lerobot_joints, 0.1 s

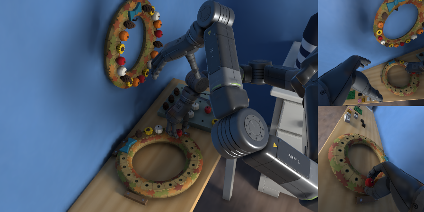R joints 62 47 -51 101 73 -67 -8, 535 -179 64, 0 0 -100, 64 77 0, 25, tips 15 25 124, 24 64 126, 7 66 125, -10 43 56, -22 42 51. L joints 137 9 -79 71 88 -102 62, 500 -13 481, 0 0 -100, -100 0 0, 96, tips 15 12 123, 21 -106 124, 4 -106 125, -13 -107 122, -28 -104 102. Torso joints 194. Base. Camera 315 853 1139, 21 -72 -66, -97 -23 -5
{"right_j1.pos": 61.6, "right_j2.pos": 47.4, "right_j3.pos": -51.1, "right_j4.pos": 101.0, "right_j5.pos": 72.5, "right_j6.pos": -66.7, "right_j7.pos": -8.1, "right_grip.pos": 26, "right_thumb_x.pos": 14.8, "right_thumb_y.pos": 24.8, "right_thumb_z.pos": 124.4, "right_index_x.pos": 24.5, "right_index_y.pos": 64.0, "right_index_z.pos": 125.7, "right_middle_x.pos": 6.8, "right_middle_y.pos": 66.0, "right_middle_z.pos": 125.1, "right_ring_x.pos": -9.9, "right_ring_y.pos": 42.8, "right_ring_z.pos": 55.7, "right_little_x.pos": -21.7, "right_little_y.pos": 41.8, "right_little_z.pos": 50.9, "left_j1.pos": 137.3, "left_j2.pos": 9.0, "left_j3.pos": -78.7, "left_j4.pos": 70.8, "left_j5.pos": 88.0, "left_j6.pos": -101.6, "left_j7.pos": 61.8, "left_grip.pos": 100, "left_thumb_x.pos": 15.1, "left_thumb_y.pos": 12.0, "left_thumb_z.pos": 123.1, "left_index_x.pos": 21.1, "left_index_y.pos": -105.7, "left_index_z.pos": 124.2, "left_middle_x.pos": 4.0, "left_middle_y.pos": -106.2, "left_middle_z.pos": 125.3, "left_ring_x.pos": -12.5, "left_ring_y.pos": -106.9, "left_ring_z.pos": 121.6, "left_little_x.pos": -28.1, "left_little_y.pos": -104.4, "left_little_z.pos": 102.2, "t1.pos": 194.0, "forward.pos": 0.0, "left.pos": 0.0, "turn_left.pos": 0.0}

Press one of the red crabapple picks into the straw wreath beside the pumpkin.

{"right_j1.pos": 61.5, "right_j2.pos": 47.5, "right_j3.pos": -51.1, "right_j4.pos": 101.1, "right_j5.pos": 72.5, "right_j6.pos": -66.7, "right_j7.pos": -8.1, "right_grip.pos": 30, "right_thumb_x.pos": 14.8, "right_thumb_y.pos": 22.3, "right_thumb_z.pos": 124.4, "right_index_x.pos": 24.5, "right_index_y.pos": 66.6, "right_index_z.pos": 125.7, "right_middle_x.pos": 6.8, "right_middle_y.pos": 68.5, "right_middle_z.pos": 125.1, "right_ring_x.pos": -10.0, "right_ring_y.pos": 42.4, "right_ring_z.pos": 56.0, "right_little_x.pos": -21.4, "right_little_y.pos": 41.8, "right_little_z.pos": 50.9, "left_j1.pos": 137.4, "left_j2.pos": 9.0, "left_j3.pos": -78.7, "left_j4.pos": 70.7, "left_j5.pos": 88.0, "left_j6.pos": -101.6, "left_j7.pos": 61.7, "left_grip.pos": 100, "left_thumb_x.pos": 15.1, "left_thumb_y.pos": 12.0, "left_thumb_z.pos": 123.1, "left_index_x.pos": 21.1, "left_index_y.pos": -105.7, "left_index_z.pos": 124.2, "left_middle_x.pos": 4.0, "left_middle_y.pos": -106.2, "left_middle_z.pos": 125.3, "left_ring_x.pos": -12.5, "left_ring_y.pos": -106.9, "left_ring_z.pos": 121.6, "left_little_x.pos": -28.1, "left_little_y.pos": -104.4, "left_little_z.pos": 102.2, "t1.pos": 194.0, "forward.pos": 0.0, "left.pos": -0.2, "turn_left.pos": 0.0}
